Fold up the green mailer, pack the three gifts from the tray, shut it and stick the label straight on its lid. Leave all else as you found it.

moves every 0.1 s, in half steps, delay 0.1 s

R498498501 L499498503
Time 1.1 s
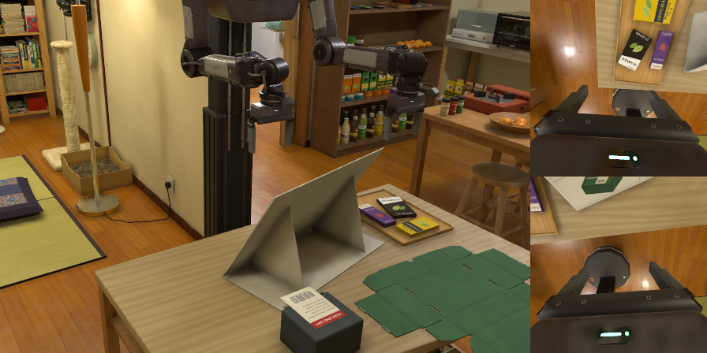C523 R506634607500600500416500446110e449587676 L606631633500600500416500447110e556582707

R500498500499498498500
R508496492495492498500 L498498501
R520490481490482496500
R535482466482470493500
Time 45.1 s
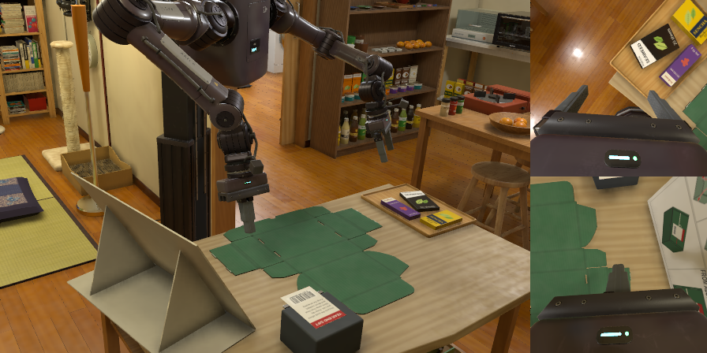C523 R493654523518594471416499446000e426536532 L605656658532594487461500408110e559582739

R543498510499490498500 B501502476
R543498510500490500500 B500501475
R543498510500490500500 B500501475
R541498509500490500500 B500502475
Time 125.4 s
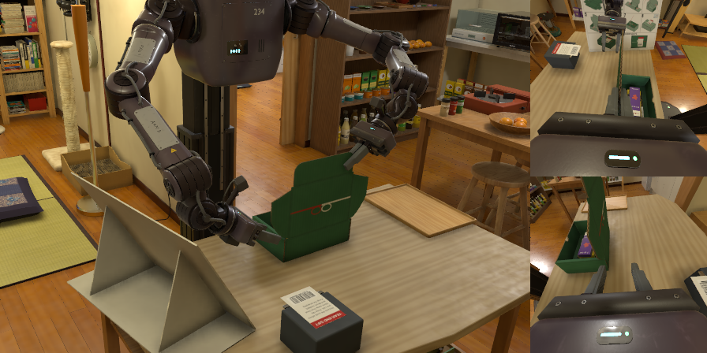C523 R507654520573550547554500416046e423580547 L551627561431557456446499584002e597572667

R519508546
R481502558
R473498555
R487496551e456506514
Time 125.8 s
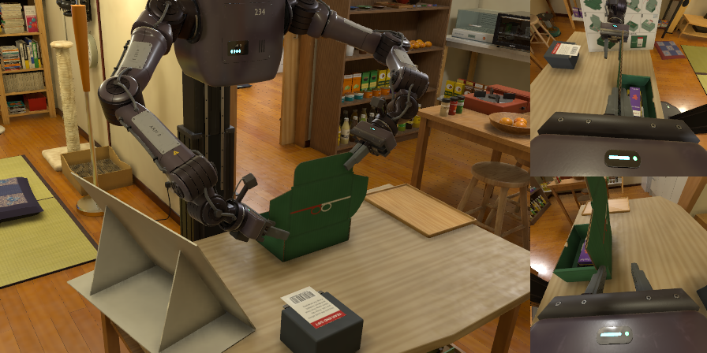C523 R510655529573550547554500416045e418585550 L551627561430557457447498585002e597572667

R503496549
R514498548
R522500552
R526500547
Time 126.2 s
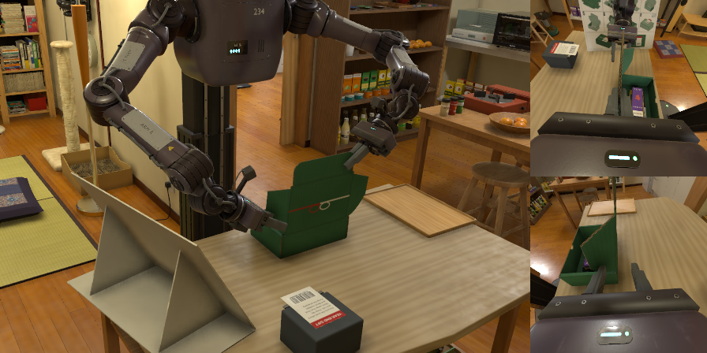C523 R511655539573550547554500416046e410586554 L551627561430557458447498585002e597571666

R534500535
R537500521500500500462
R538498514
R531498511
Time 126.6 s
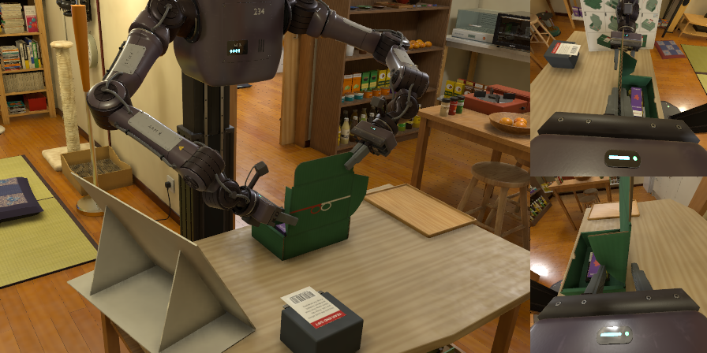C523 R518655545573550547554500416046e411589555 L551627561431557457446499584002e597572666

R525498503
R517498495
R511496495
hold
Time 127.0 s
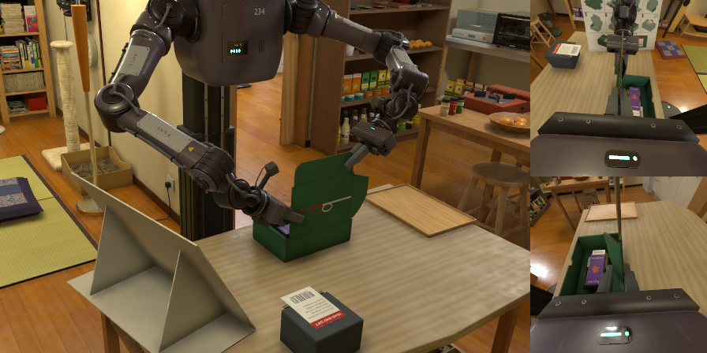C523 R523655545573550547554500416010e415590555 L551627561431557456446499584002e597572667

R500498504500500500497
hold
hold
L497500503488498492500
L495502504473498483500
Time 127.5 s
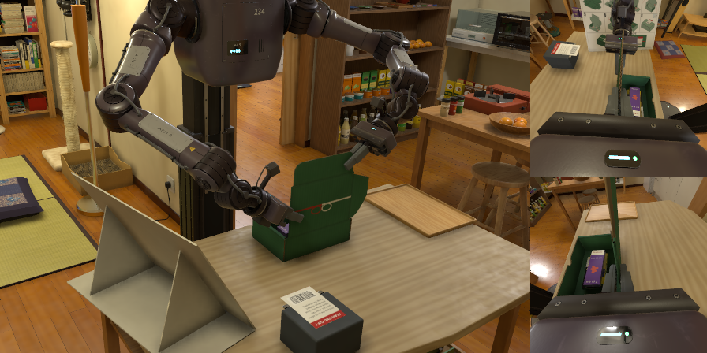C523 R523655545573550547554500416007e416590554 L551627561430557457446499584002e597572666

L494504507467498479500
L494504507467498479500
L496504506467498479500
L495504504467498479500
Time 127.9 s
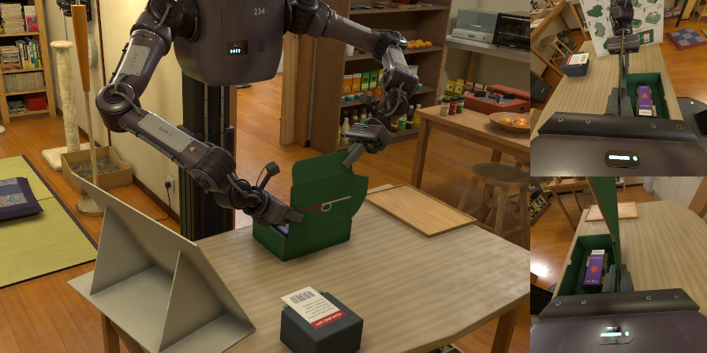C523 R523655545573550547554500416006e416590554 L550627562438555444448524582002e598572676

L495506504467498479500
L495506504467498479500
L495506504467498479500
L495506504467498479500
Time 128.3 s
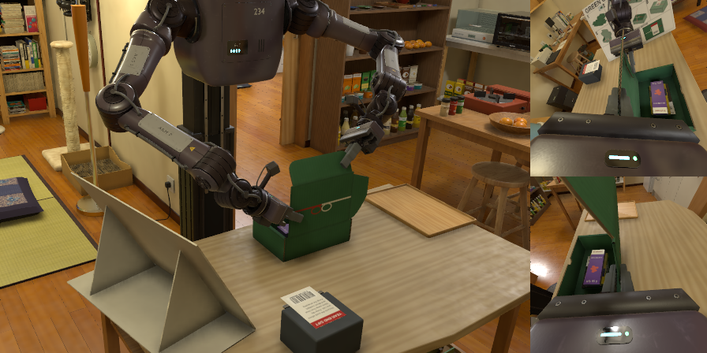C523 R523655545573550547554500416006e416590554 L550628563446549432454551573002e597573684

L495506504467498479500
L497508503467498479500
L496508502469498478500
L496508502469498478500
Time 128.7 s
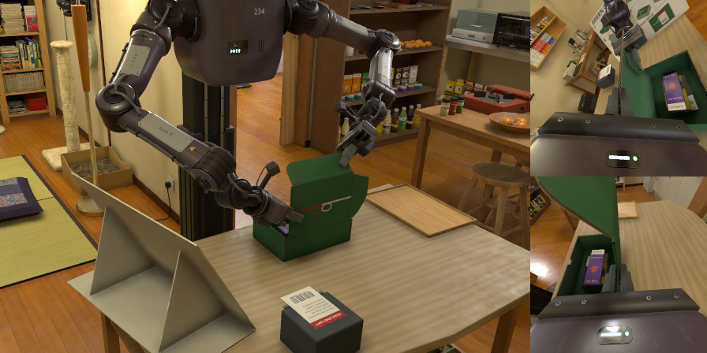C523 R523655545573550547554500416006e416590554 L549629564453538421464574557002e596575690

L496508502467498479500
L496508502467498479500e493518499
L496508502469498478500
L496508502469498478500
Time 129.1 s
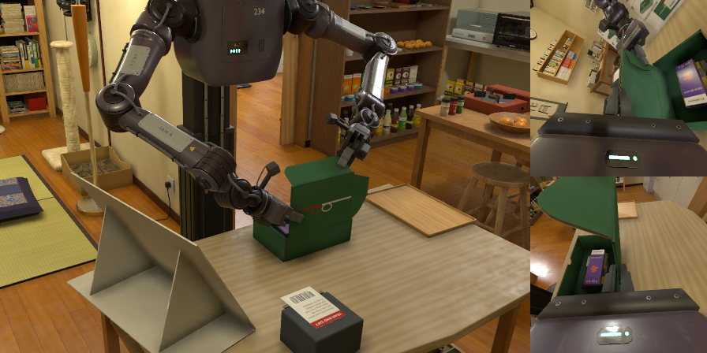C523 R523655545573550547554500416006e416590554 L549630565458525413477590537002e594577692

L496510502467498479500
L496510500467498479500
L496510500470498480500
L497508499470498480500
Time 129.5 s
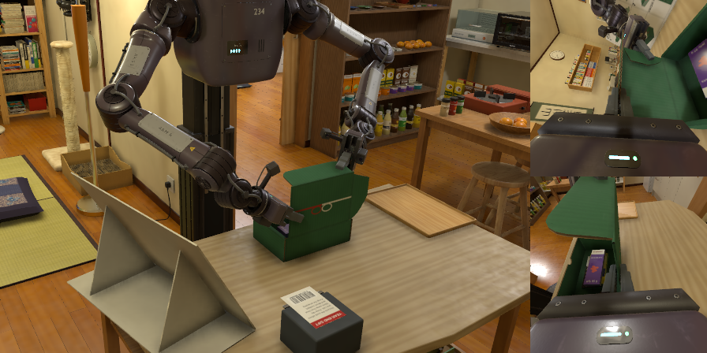C523 R523655545573550547554500416006e416590554 L549631565460509409492599513002e592583691

L497510499469496478500
L497510499467496479500
L497510499468498481500
L497508499473498481500
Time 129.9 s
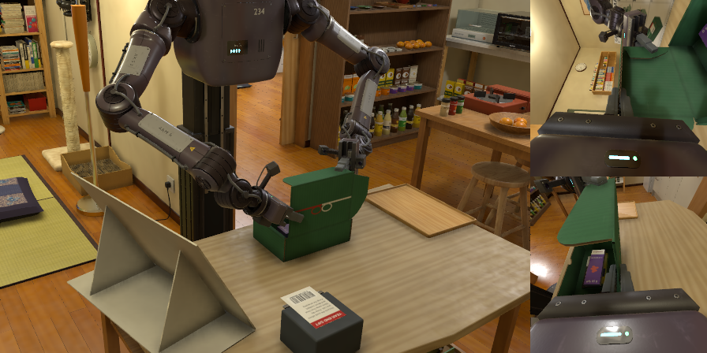C523 R523655545573550547554500416006e416590554 L549633565460492408507599489002e589589689

L497506499484496487500
hold
hold
L497500499513498510533
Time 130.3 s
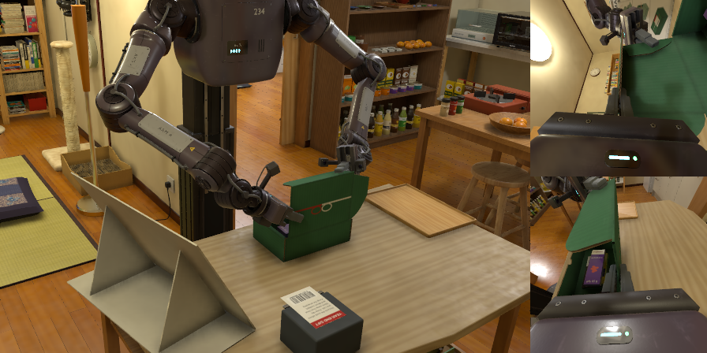C523 R523655545573550547554500416006e416590554 L549634565460483410516596475002e586593686

L497496499527498517500
L496496502533498521500
L496496502533498521500
L497496499533498521500e518470506
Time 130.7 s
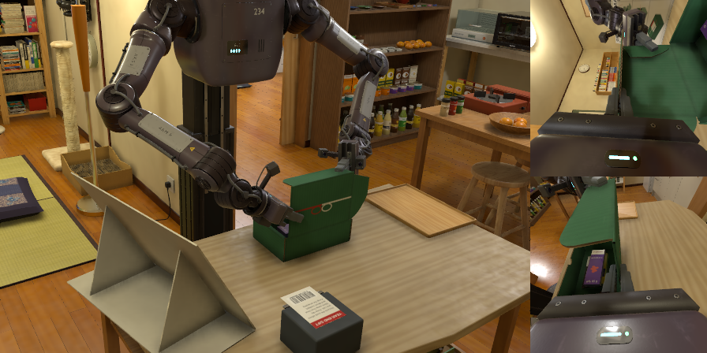C523 R523655545573550547554500416006e416590554 L549633565461494408505599491002e589589689

L500492500531498522500
L498492501530500520500
L500492506532500519500
L516482528532500519500
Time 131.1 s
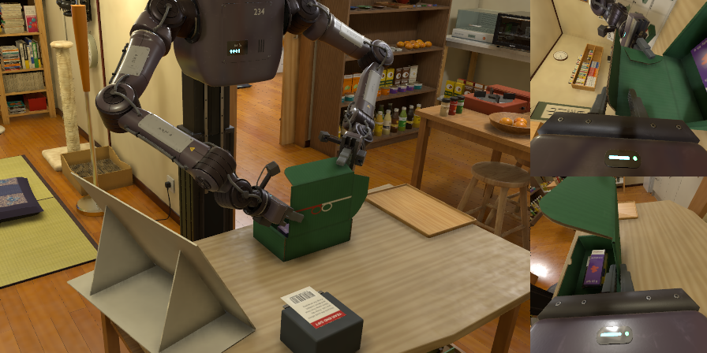C523 R523655545573550547554500416006e416590554 L548632565461511408489598516035e592583691

L530474550530500520500
L540478553530500520500
L543486541530502520511
L547494524531502522500
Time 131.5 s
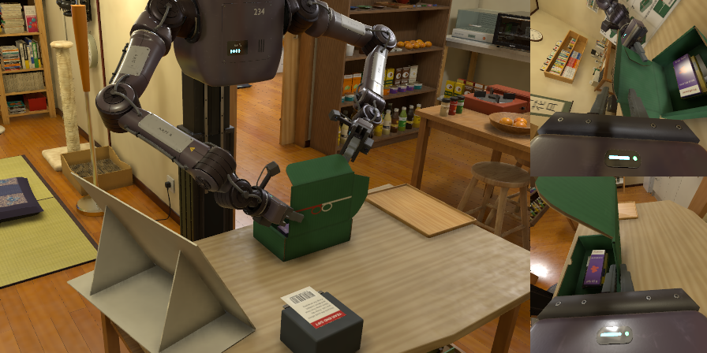C523 R523655545573550547554500416006e416590554 L554628573459526413475589539035e595571699

L550504510529502523500
L553514497529502523500
L556518488529502523500
L556524483528502521500
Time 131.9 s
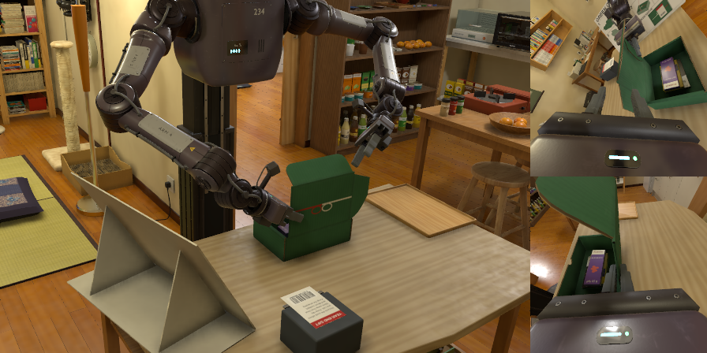C523 R523655545573550547554500416006e416591554 L566629576452538421461572558046e596566700

L553526482528502521500
L544528481529502523500
L532532478529502523500
L516538476530502520500
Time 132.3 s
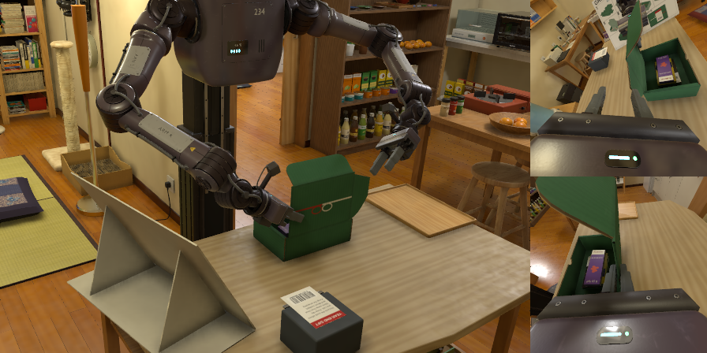C523 R524655545573550547554501416006e416590554 L578635571444546431452550572046e597570689

L503544477530502520500
L490548476529502523500
L480552474529502523500
L474554474528502521500
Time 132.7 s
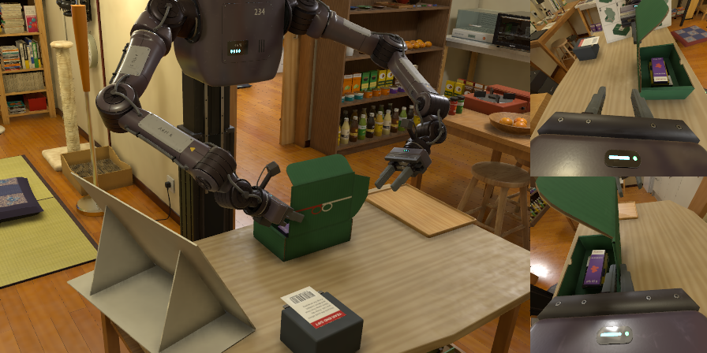C523 R524655545573550547554500416006e416590554 L579645566434549443447523581046e597575671

L470550480527500519500
L465530510517500510500
L459508541
R497498503 L459498547
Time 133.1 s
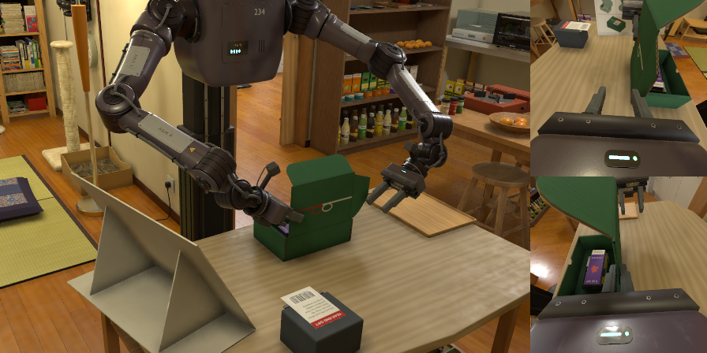C523 R524655545573550547554501416006e416590554 L573655562427550453446500584046e593579657

L460496534e507502536
L455498517
L450498504
L445498499
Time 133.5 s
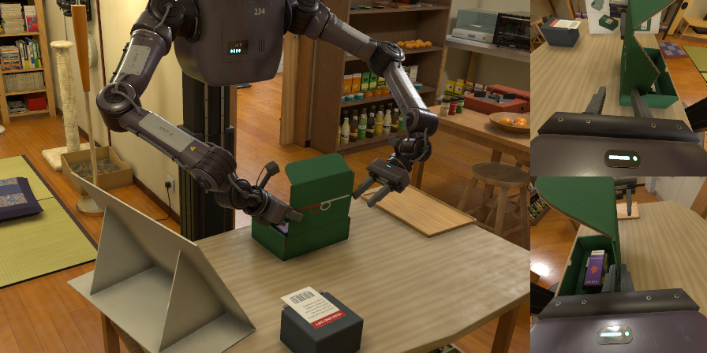C523 R523655545572550548555501417007e416590554 L565655570428550453446500584046e594580668

L446498496
L453498487
L464496472498500501461
L471498471
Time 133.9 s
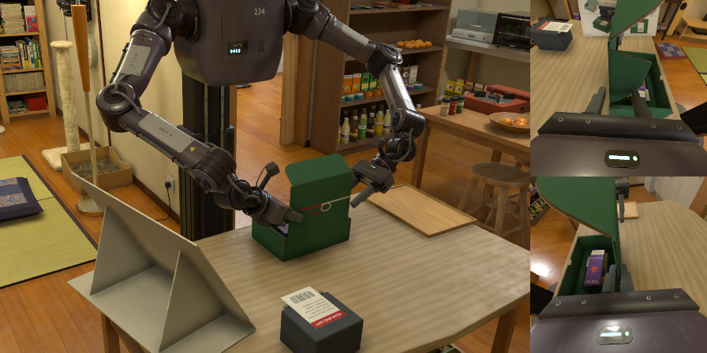C523 R523655545572550548555500416006e416590554 L554655569427550453446500584046e593582669

L477500477
L487498479
L497498482
L502498488
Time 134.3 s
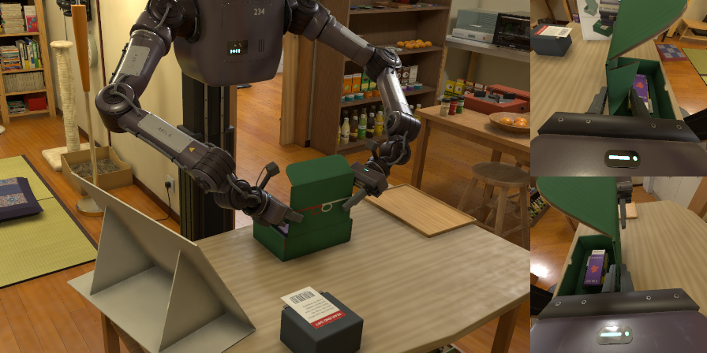C523 R523655545573550547554500416006e416590554 L550655563427550453446500584033e592584664

hold
L498498501500500500496
hold
hold
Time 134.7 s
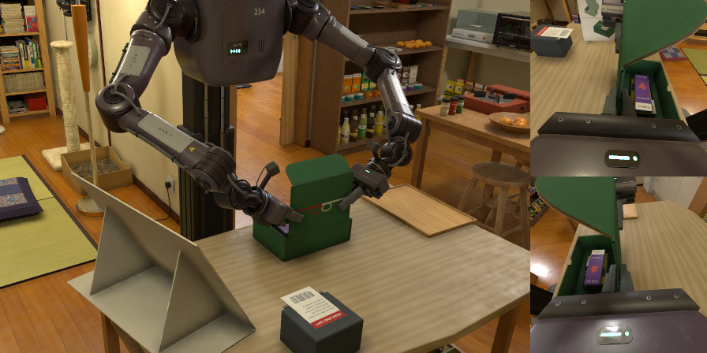C523 R523655545573550547554500416006e416590554 L550655561426550454447500585008e591584662

R498498505500502500540
R496498506
R493498509
R489498511 L500498500500496500538
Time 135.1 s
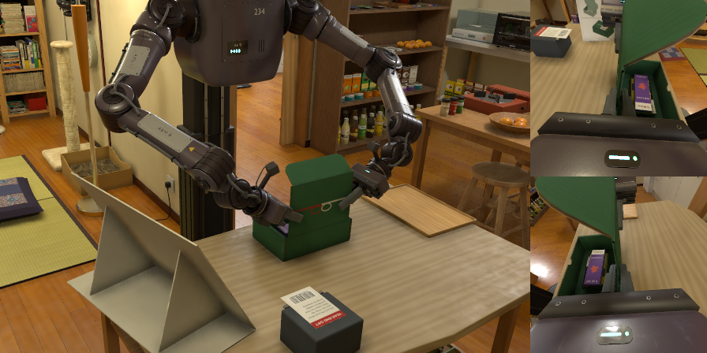C523 R523655545573550547554500416006e415590554 L550655561426550455448500585008e591584662

R485498506 L499498503
R478496499 L496498506
R452484479 L496498510
R428472463497500499500 L497500514
